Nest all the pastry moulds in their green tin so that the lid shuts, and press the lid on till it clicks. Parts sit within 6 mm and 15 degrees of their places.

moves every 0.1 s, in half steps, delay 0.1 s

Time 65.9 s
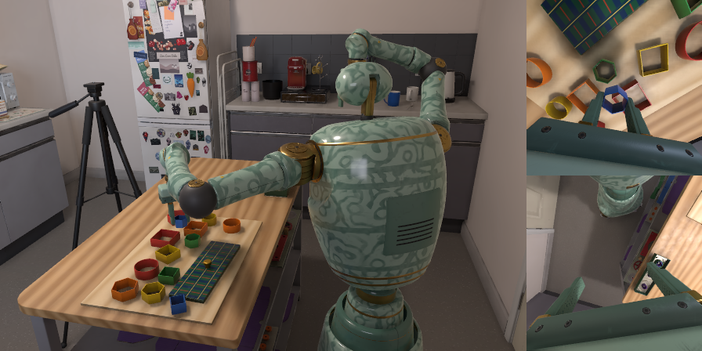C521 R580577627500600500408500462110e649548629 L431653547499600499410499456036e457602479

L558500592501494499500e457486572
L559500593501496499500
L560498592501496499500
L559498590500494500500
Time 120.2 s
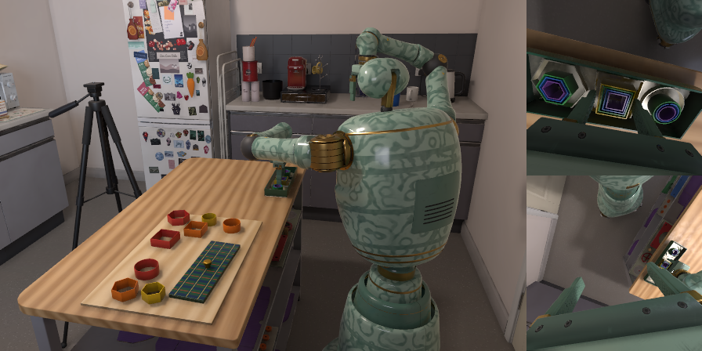C521 R595577655500600500411500453110e663548664 L515670668500600500478500402058e487609601

L498450496500502500500
L486452480500512500500
L469468456500522500505
L451480432500526500500
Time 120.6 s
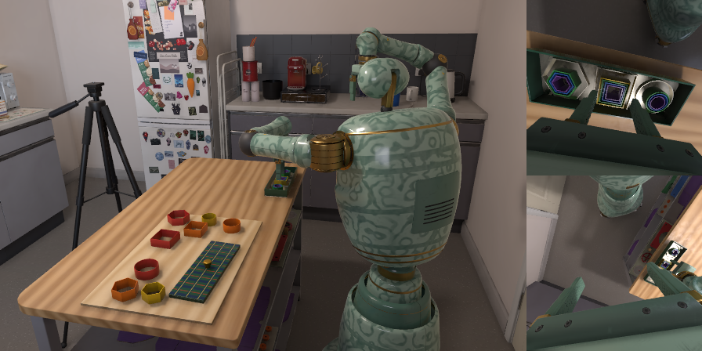C521 R595577656500600500411500453110e663548663 L514662667499600500474500403058e485604599

L442486418500526500500e446504417
L437490411499526499500e450508409
L437494409497526500500
L437496409497526500500
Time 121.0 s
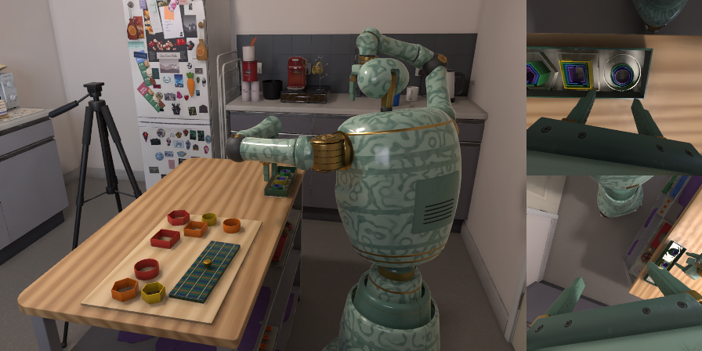C521 R595577655500600499411500453110e663548664 L502659650500600501456501410063e474604582

L435498410499526499500
L435498410499526499500
L437498409499526501500
L437498409499526501500
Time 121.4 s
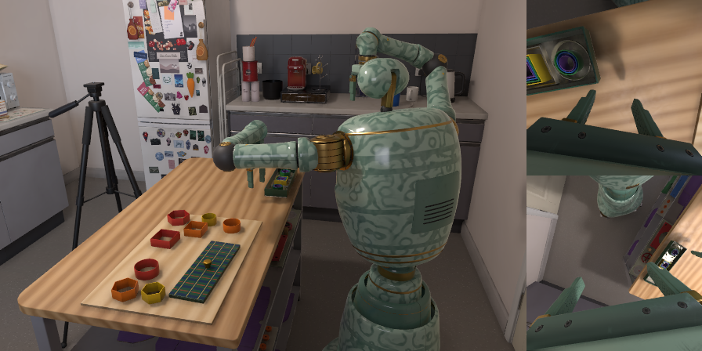C521 R595577655500600499411500453110e663548664 L488658631500600501439501421063e467605560

L434500409497526500500
L434502409497526500500
L435502410497526500500
L437502411499526501500
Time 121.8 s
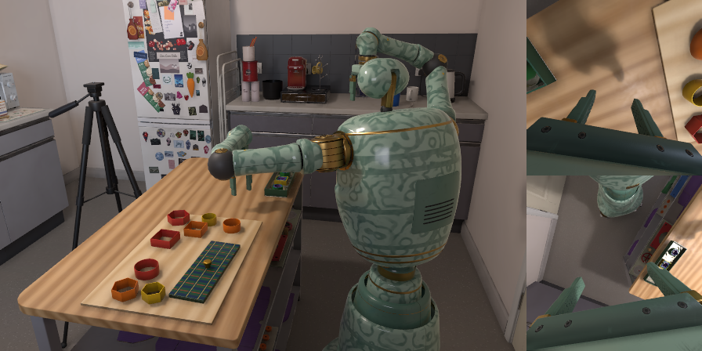C521 R595577655500600499411500453110e663548664 L471659609500600500423500436063e468602533

L437504411499526501500
L437504411500526500500
L438506413500526500500
L443506420499526501500
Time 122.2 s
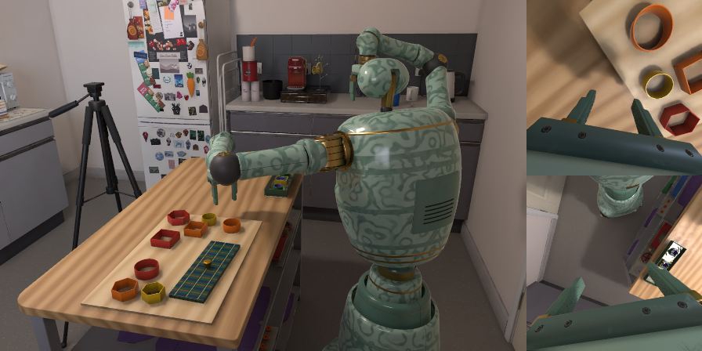C521 R595577655500600499411500453110e663548664 L459659592500600501413501451063e472599520

L451506432499526501500
L466506454499520501500
L480504471500512500500
L491502486500506500500
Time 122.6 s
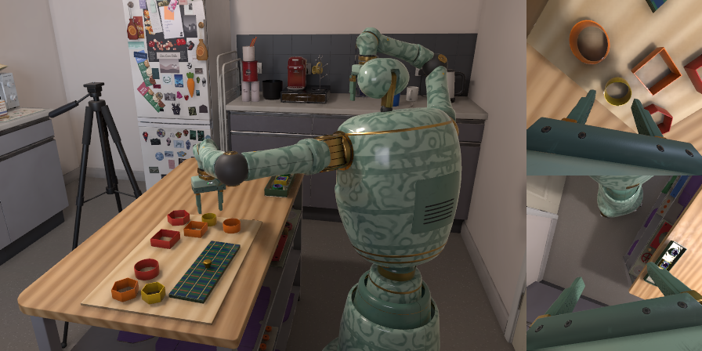C521 R595577655500600500411500453110e663548664 L449661578500600500406500467063e476596510

hold
hold
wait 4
L501500501
hold
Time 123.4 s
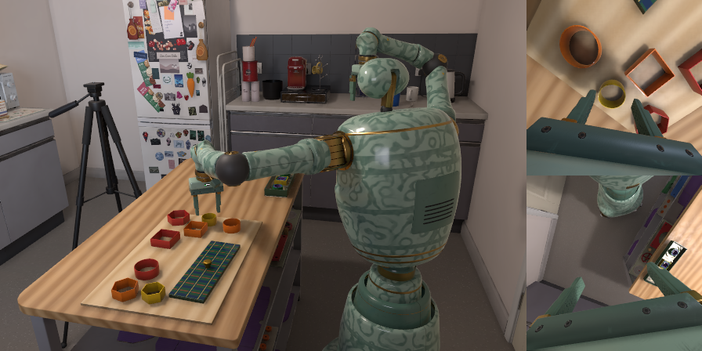C521 R595577655500600500411500453110e663548663 L447661576500600500405500470063e477595509

hold
L501498499
L503500500
L503510505
L502522510
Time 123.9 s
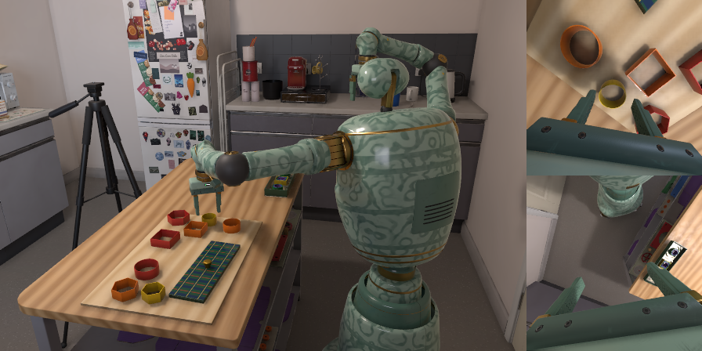C521 R595577655500600500411500453110e663548663 L448662576500600500405500469063e477595509

L500530508
L500532503
L501520499
L501506499500500500484
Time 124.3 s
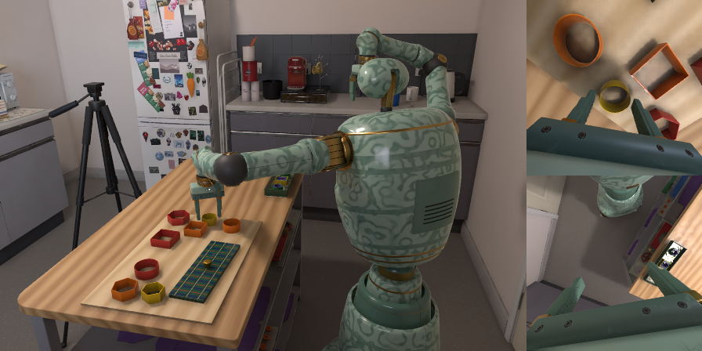C521 R595577655500600500411500453110e663548663 L448668578500600500405500469063e475596512

L501500501
L500500500
L500500500
hold
L500500500500500500494
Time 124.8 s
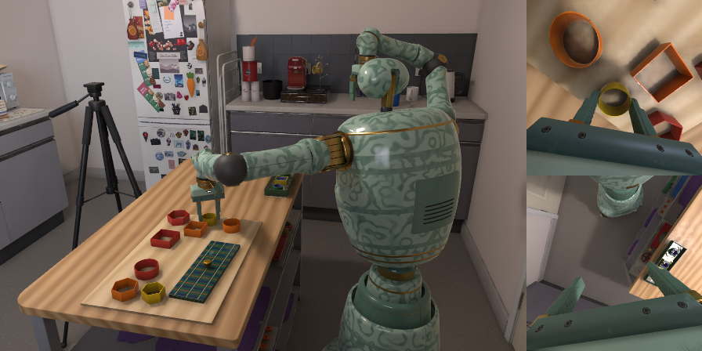C521 R595577655500600500411500453110e663548663 L448669578501600500405501469052e475597512

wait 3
L501468499
L503438503499500501500
L518444516499498501500
L533466535500494500500
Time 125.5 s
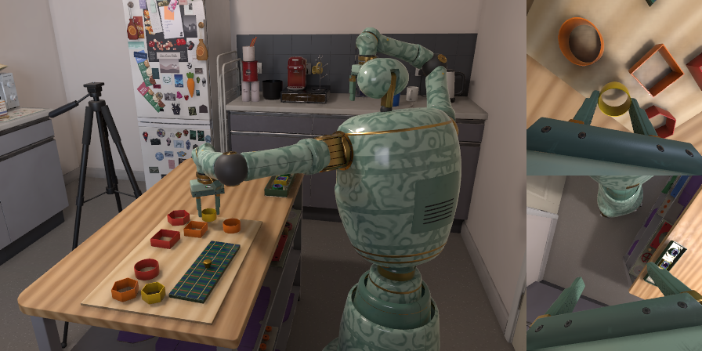C521 R595577655500600500411500453110e663548663 L448662578500600500405500470052e476596511

L548480554499494499500
L560486567499494499500
L566490573500492500500
L569492573501492499500
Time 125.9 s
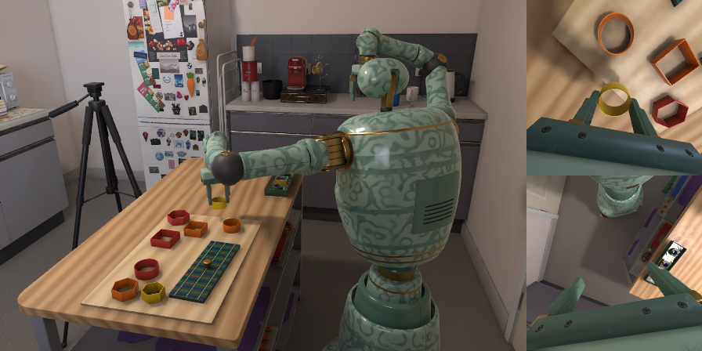C521 R595577655500600500411500453110e663548663 L458657589500600499406500465052e472598518

L569496573501494499500e478512569
L568496574501494499500e482512575
L565496574500492500500
L568500571500492500500
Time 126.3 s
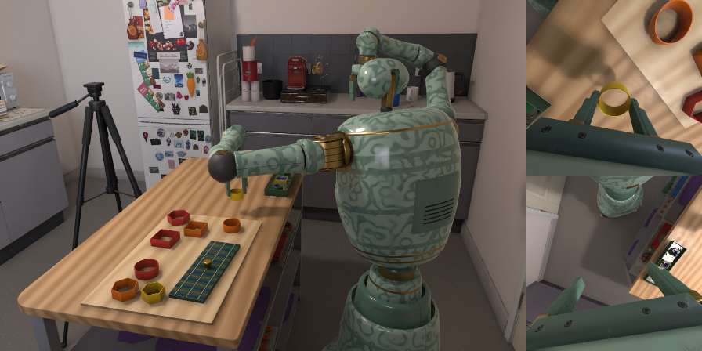C521 R595577655500600500411500453110e663548663 L473655605500600500408500460052e468601532

L566500573503492500500
L566500573501494499500
L568502574501494499500
L568502574501492501500
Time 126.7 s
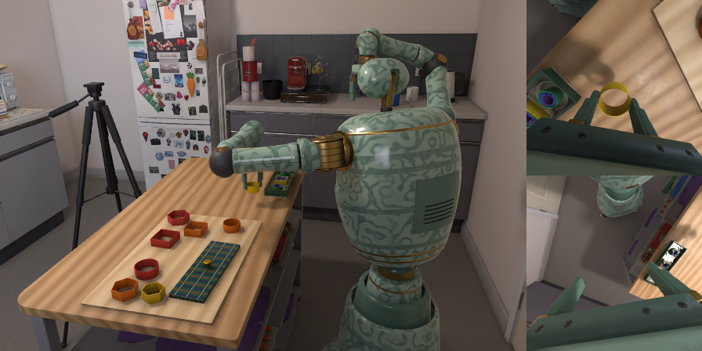C521 R595577655500600500411500453110e663548663 L488656622500600499411500455052e466605552

L566504573501492501500
L565506571501494499500
L560506565501494499500
L551506554503494500500
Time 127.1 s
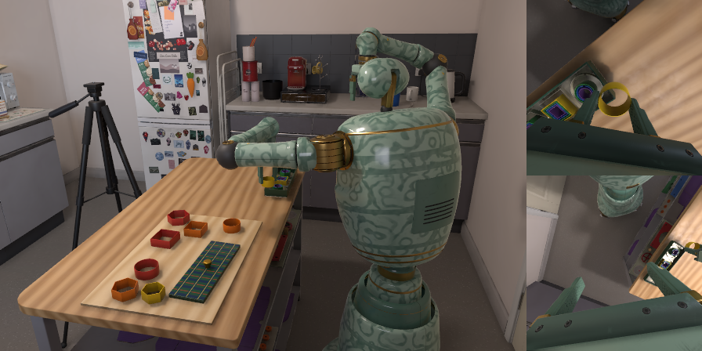C521 R595577655500600500411500453110e663548663 L502657638500600499413499450052e470606572

L535506539503494500500
L521506524
hold
L503500500
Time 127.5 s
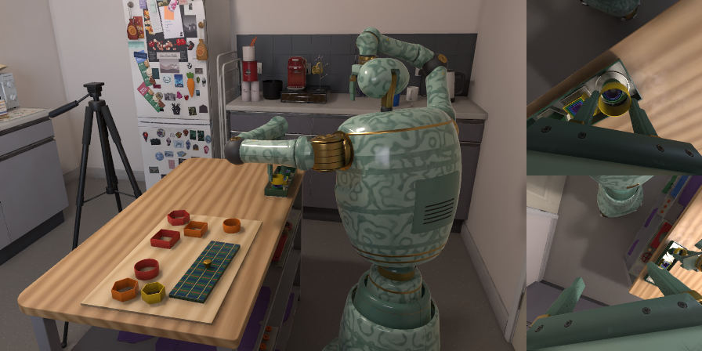C521 R595577655500600500411500453110e663548663 L511658647500600500416500446052e475606583

hold
hold
hold
hold
L499510501
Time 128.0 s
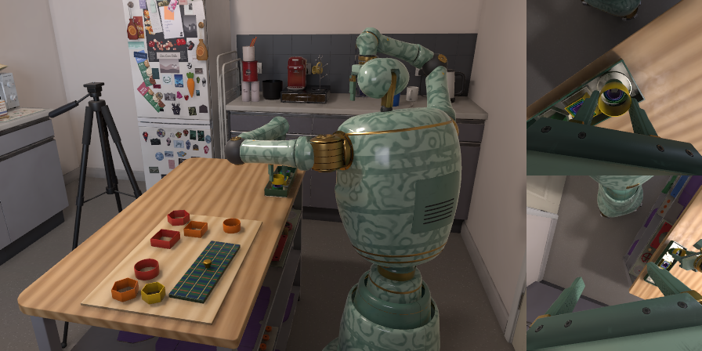C521 R595577655500600500411500453110e663548664 L511659647500600500415500447052e475606583

L499520504
L500526503
L500528500
L501532499
